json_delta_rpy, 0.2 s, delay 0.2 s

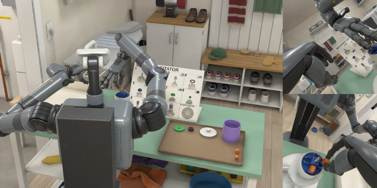R 585 -13 264, -2 2 -100, -84 54 3, 54, tips 19 37 124, 25 62 123, 6 153 101, -22 144 97. L 604 143 285, 46 -36 -81, -64 50 -58, 36, tips 17 -20 123, 26 -73 124, 6 -73 124, -15 -73 121. Base. Camera -1220 -272 1161, 88 7 -46, 8 -100 1

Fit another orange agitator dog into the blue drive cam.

{"right": {"position": {"x": -2.9, "y": -0.3, "z": -6.0}, "rotation": {"roll": -0.9, "pitch": -1.9, "yaw": -1.0}, "grip": 0.41}}
